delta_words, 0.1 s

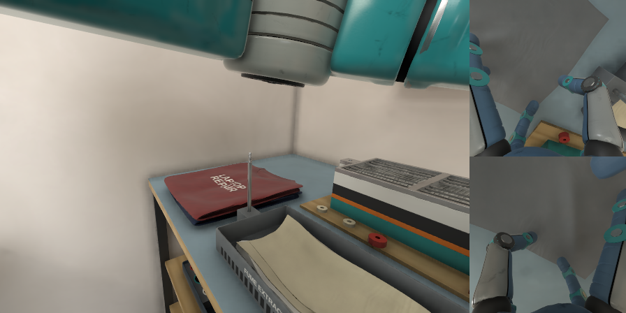R 371 237 -103, 1 100 0, 97 -1 25, 43, tips 0 -28 123, 96 0 108, 0 28 123, -96 0 108. L 286 207 60, -1 100 -1, -97 -1 -24, 42, tips 0 28 123, 96 0 108, 0 -28 123, -96 0 109. Base. Head 39 15. Camera 271, 0 26 97, 100 0 0

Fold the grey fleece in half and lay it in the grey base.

R down 4 open 1t500500500i499500501m500501500r500500500 L down 29 tipaway 0 close 1t500500500i500500500m500500500r500500500 B500500500
